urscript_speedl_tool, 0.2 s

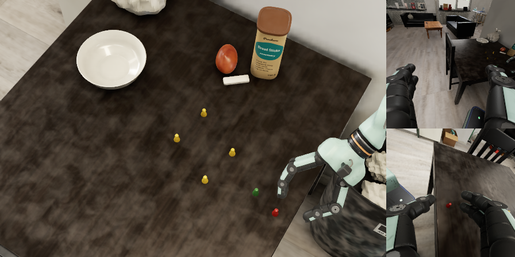R 243 1226 479, -66 63 -41, -70 -32 64, 57, tips 0 -47 177, 15 32 178, -15 32 178. L 94 955 -114, -64 43 64, 67 -10 73, 152, tips 0 92 177, 15 -91 178, -15 -91 178. Camera 2062, 1 88 47, 100 -1 0

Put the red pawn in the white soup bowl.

speedl(in_tool([-0.041, -0.003, 0.064, -0.01, 0.02, -0.05]), a=5) # right
rq_move(187) # right
set_thumb([0.000, 0.033, 0.000]) # right
set_index([0.000, -0.002, 0.000]) # right
set_middle([0.000, -0.002, 0.000]) # right
speedl(in_tool([0.000, 0.000, 0.000, 0.00, 0.00, 0.00]), a=5) # left
rq_move(0) # left
set_thumb([0.000, 0.000, 0.000]) # left
set_index([0.000, 0.000, 0.000]) # left
set_middle([0.000, 0.000, 0.000]) # left
